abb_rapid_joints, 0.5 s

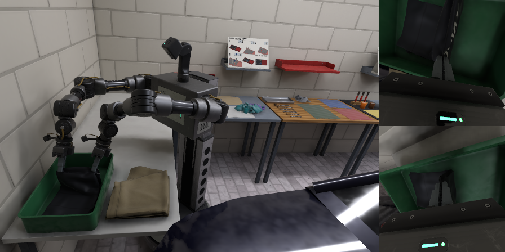R joints 94 20 -99 74 -66 -4 6, 684 -153 921, 31 13 -94, -62 -73 -31, 4. L joints 107 -13 -119 86 -63 -7 -34, 570 -57 920, 43 0 -90, -62 -73 -30, 3. Torso joints 710. Base. Camera 913 818 1626, -67 -58 -46, -68 73 7
T_ROB_R: MoveAbsJ [93.9,19.9,-99.5,73.7,-66.2,-4.5,5.7], vmax, fine, tool0;
T_ROB_R: g_MoveTo 4.3;
T_ROB_L: MoveAbsJ [107.0,-12.9,-118.7,86.1,-62.8,-6.7,-33.5], vmax, fine, tool0;
T_ROB_L: g_MoveTo 3.1;
Set_torso [709.7];
Set_base [0.0,0.0,0.0];

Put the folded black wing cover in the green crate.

T_ROB_R: MoveAbsJ [91.7,23.1,-100.9,75.5,-68.0,-1.9,3.5], vmax, fine, tool0;
T_ROB_R: g_MoveTo 4.2;
T_ROB_L: MoveAbsJ [101.0,-16.9,-115.7,79.9,-65.5,-4.9,-34.5], vmax, fine, tool0;
T_ROB_L: g_MoveTo 3.6;
Set_torso [708.7];
